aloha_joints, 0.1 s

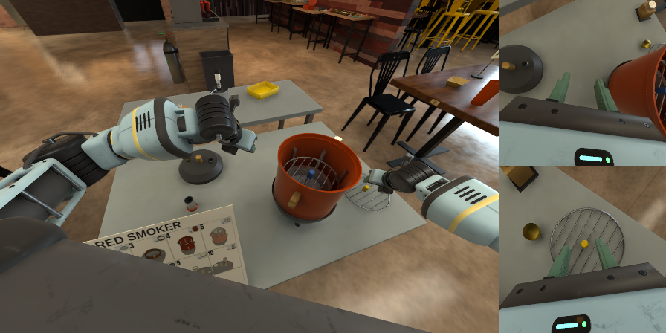R joints 85 47 -76 74 47 -51 -131, 668 -393 81, 55 -11 -83, -19 -98 1, 47. L joints 96 36 -70 111 -130 83 55, 570 115 265, 55 -16 -82, -26 -97 1, 46. Torso joints 423. Base. Head 12 49. Camera 182 16 628, 64 14 -75, 21 -98 0
[1.674, 0.624, -1.230, 1.944, -2.273, 1.441, 0.968, 0.41, 1.477, 0.820, -1.333, 1.286, 0.813, -0.890, -2.278, 0.43, 0.423, 0.000, 0.000, 0.000, 0.209, 0.855]

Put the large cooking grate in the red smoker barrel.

[1.674, 0.622, -1.230, 1.942, -2.272, 1.441, 0.966, 0.41, 1.468, 0.803, -1.335, 1.249, 0.813, -0.867, -2.289, 0.43, 0.423, 0.000, 0.000, 0.000, 0.209, 0.855]
